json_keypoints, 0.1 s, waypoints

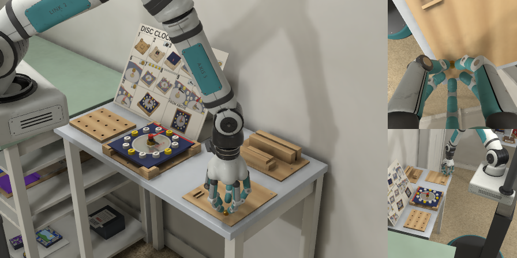R 474 -304 41, 0 0 -100, 43 -90 0, 26, tips 0 -21 147, 20 -7 147, 12 17 146, -12 17 147, -20 -6 147. Base. Camera -260 -1207 923, 50 71 -49, 81 -58 -1
{"arm": {"points": [474.1, -303.8, 161.4, 464.7, -283.3, 41.4, 484.1, -324.5, 41.5], "thumb": [0.0, -20.5, 146.5], "index": [19.8, -6.8, 146.6], "middle": [12.1, 17.2, 146.2], "ring": [-12.4, 16.7, 146.7], "little": [-19.9, -6.5, 146.6]}, "base": [0.0, 0.0, 0.000]}

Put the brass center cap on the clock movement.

{"arm": {"points": [474.2, -302.3, 161.5, 464.8, -281.8, 41.4, 484.2, -323.0, 41.5], "thumb": [0.0, -20.6, 146.5], "index": [19.1, -6.0, 146.8], "middle": [11.4, 16.8, 146.3], "ring": [-12.1, 16.2, 145.9], "little": [-20.1, -6.4, 146.5]}, "base": [0.4, 0.0, 0.000]}
